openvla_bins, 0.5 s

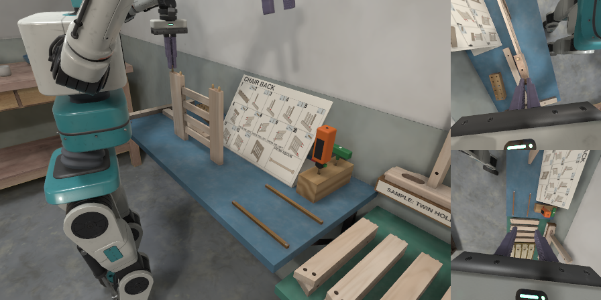R 109 -296 580, 20 88 42, 80 -40 45, 48. L -212 -339 1134, -1 87 49, -89 21 -40, 6. Base. Camera 563, 1 -87 -49

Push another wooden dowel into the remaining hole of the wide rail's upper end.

128 128 128 128 128 128 95 128 130 129 128 128 128 0 128 128 128
